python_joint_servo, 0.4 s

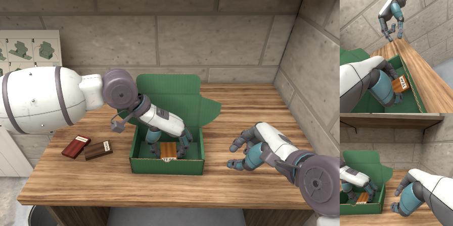R joints 10 27 1 118 44 -61 26, 611 -231 943, 17 53 -83, 99 -8 15, 11, tips 21 36 153, 23 80 155, 9 54 93. L joints 63 30 -73 91 70 -53 -18, 649 -48 859, -1 0 -100, -32 95 0, 45, tips 22 -27 153, 30 -92 154, 6 -93 155. Torso joints 554. Base. Camera 236 -166 1379, 73 20 -65, 25 -97 -1
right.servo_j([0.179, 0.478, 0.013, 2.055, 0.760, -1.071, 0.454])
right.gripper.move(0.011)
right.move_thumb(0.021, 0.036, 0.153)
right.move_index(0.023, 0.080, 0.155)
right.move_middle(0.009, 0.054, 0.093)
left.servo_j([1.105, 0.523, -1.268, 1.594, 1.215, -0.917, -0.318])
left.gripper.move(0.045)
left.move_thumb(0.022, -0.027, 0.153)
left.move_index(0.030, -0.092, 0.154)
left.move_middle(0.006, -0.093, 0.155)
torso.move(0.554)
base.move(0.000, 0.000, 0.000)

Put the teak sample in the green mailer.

right.servo_j([0.179, 0.478, 0.014, 2.055, 0.762, -1.070, 0.453])
right.move_middle(0.009, 0.055, 0.093)
left.servo_j([1.094, 0.522, -1.285, 1.576, 1.210, -0.884, -0.333])
left.gripper.move(0.030)
left.move_thumb(0.023, -0.043, 0.150)
left.move_index(0.030, -0.080, 0.152)
left.move_middle(0.006, -0.086, 0.153)
